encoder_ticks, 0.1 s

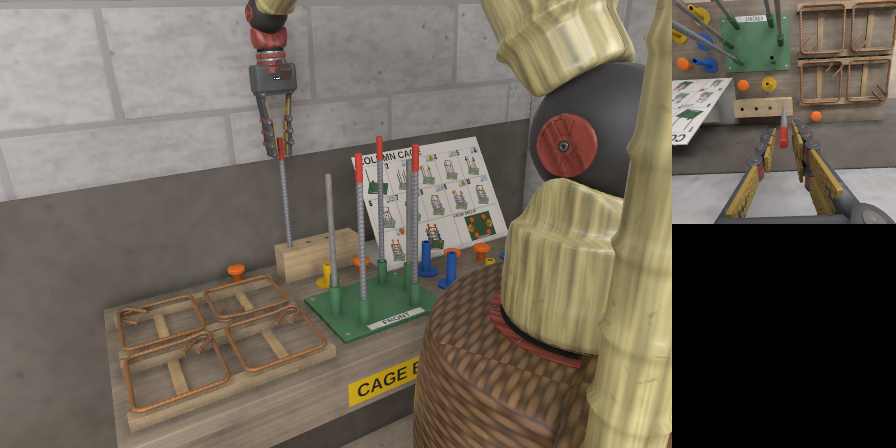R joints 21 33 18 61 0 67 4, 711 -264 324, 0 0 -100, 42 91 0, 25. Torso joints 223. Base. Camera -25 481 518, 58 -74 -35, -80 -60 -5
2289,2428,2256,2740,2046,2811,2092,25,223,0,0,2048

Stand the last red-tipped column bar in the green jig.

2289,2431,2256,2738,2047,2811,2092,0,223,0,0,2048
